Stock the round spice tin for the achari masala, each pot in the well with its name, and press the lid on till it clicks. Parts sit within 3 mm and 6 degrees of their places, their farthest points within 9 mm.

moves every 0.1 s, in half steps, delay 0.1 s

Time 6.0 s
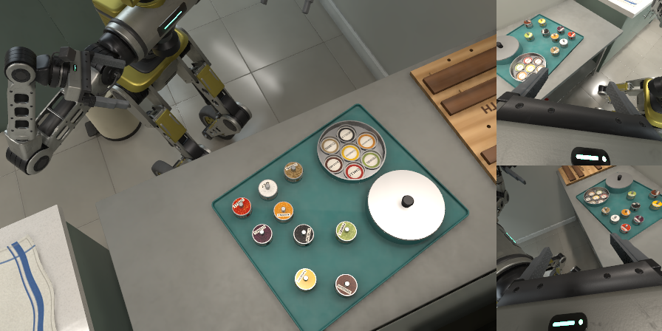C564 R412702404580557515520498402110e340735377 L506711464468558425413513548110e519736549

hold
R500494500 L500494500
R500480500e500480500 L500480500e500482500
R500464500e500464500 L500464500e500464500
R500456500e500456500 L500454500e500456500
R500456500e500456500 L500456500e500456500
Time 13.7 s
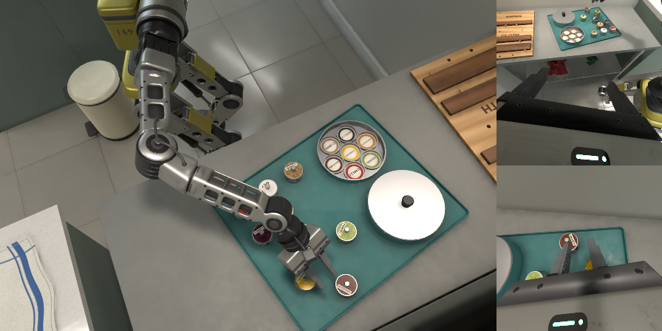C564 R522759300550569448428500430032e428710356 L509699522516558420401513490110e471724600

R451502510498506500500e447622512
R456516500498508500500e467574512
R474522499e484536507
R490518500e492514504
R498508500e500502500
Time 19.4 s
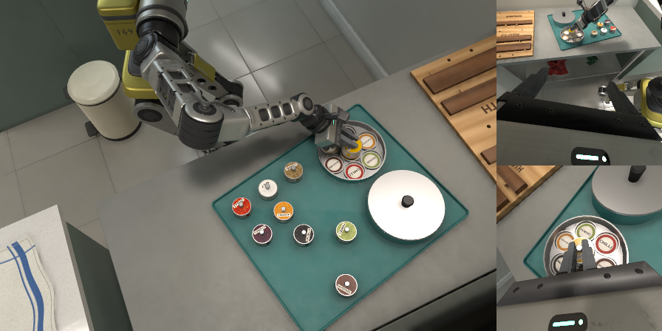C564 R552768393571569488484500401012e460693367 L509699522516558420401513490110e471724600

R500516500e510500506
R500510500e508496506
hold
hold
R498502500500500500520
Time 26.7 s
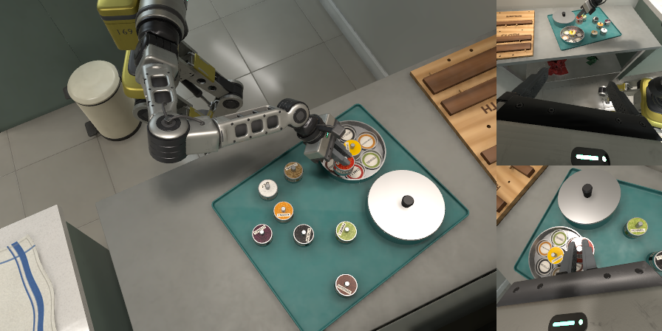C564 R547754375564575480471499404011e448689363 L509699523516558420401513490110e471724600

R543514518500496498500
R522512509500496498500
R508508502
hold
hold
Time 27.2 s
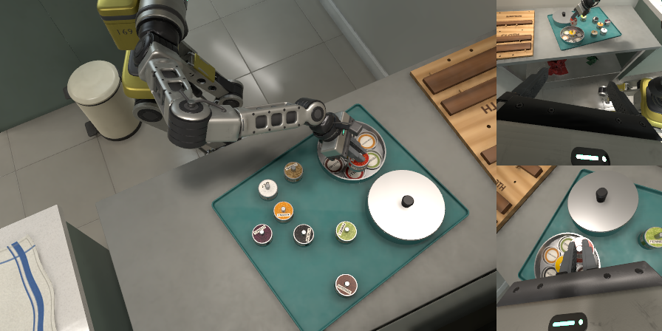C564 R553757377564574482473500404012e455688366 L509699523516558420401513490110e471724600

R500502502
R500516500
R500530500
R500546500
R500552500
R500544500
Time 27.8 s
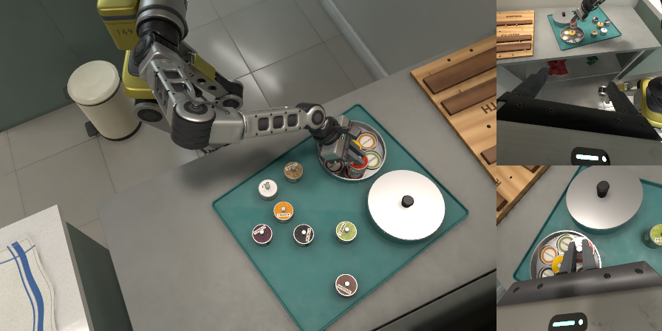C564 R553764378564574482473500404011e458691366 L509699523516558420401513490110e471724600

R500530500
R500520500
R498516500e508500504
hold
R500502500
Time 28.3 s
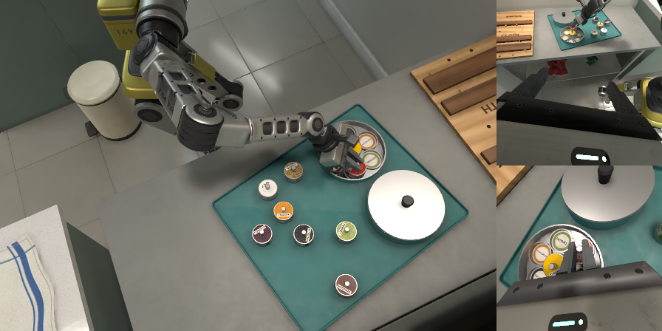C564 R553771377565574482473500404012e460692367 L509699522516558420401513490110e471724600

hold
hold
R500500500500500500520
hold
hold
hold
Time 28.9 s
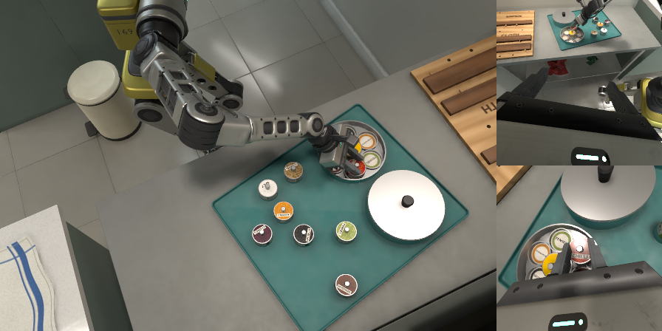C564 R553771378565574482473500404032e460692367 L509699523516558420401513490110e471724600

R500492500
R500478500
R492460496500502500500
R480440489500506500500
R461438474500512498500
R436456459498516498500
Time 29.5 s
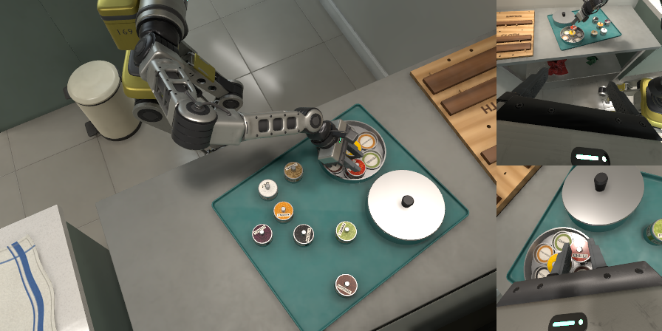C564 R550761376564574480471500404032e452689364 L509699523516558420401513490110e471724600

R418476450498520498500
R414490448498522498500
R418498450498520498500
R428500459500518498500
R434502461500518500500e436650509
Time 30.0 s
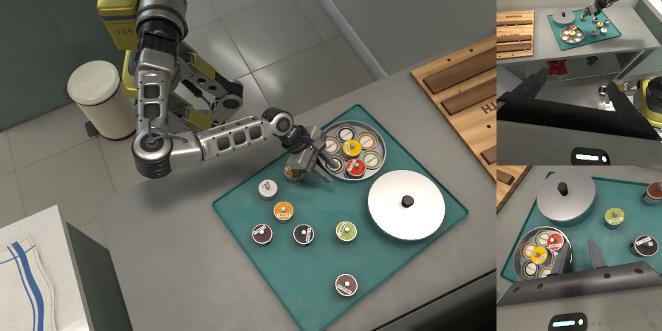C564 R529756363562572468454500411032e426717356 L509699523516558420401513490110e471724600

R426502454498520500500e437616523
R414502446496522500500e430596531
R414508446498522498500e430580537
R422516450498518498500
R442522463498514500500
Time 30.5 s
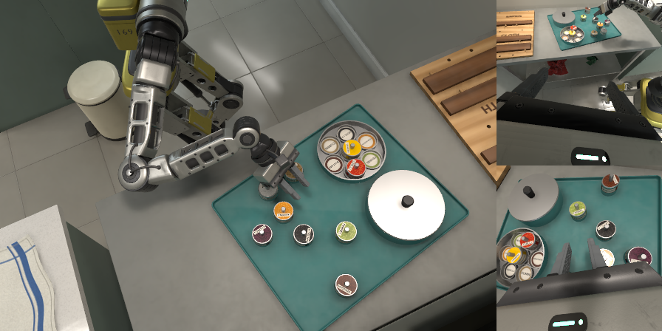C564 R509757352557571458440501420032e408742365 L509699522516558420401513490110e471724600

R463528476
R485526487498504500500
R494518496
R498508500500502500500
R500502500
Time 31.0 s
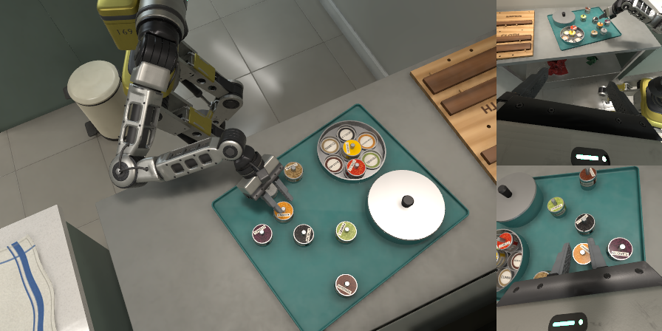C564 R502763347554570454436500423032e403746368 L509699522516558420401513490110e471724600

hold
hold
R500512500
R500526500
R500534500
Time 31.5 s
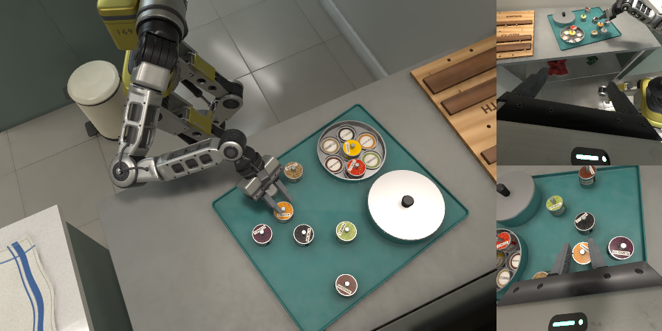C564 R502765347554571454435500424032e403747369 L509699523516558420401513490110e471724600

R500536500
R500530500
R500520500
R500510500
hold
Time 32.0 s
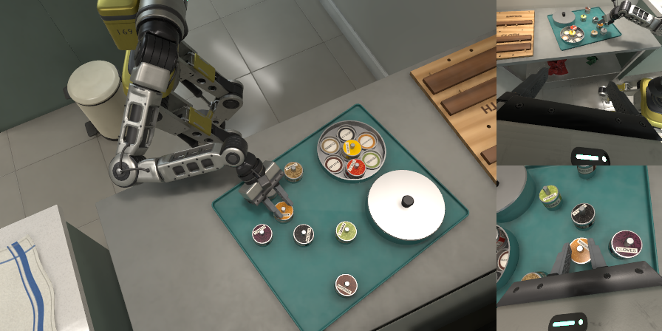C564 R502772347554571454435500424032e402749370 L509699523516558420401513490110e471724600

hold
R500500500500500500468
hold
hold
hold
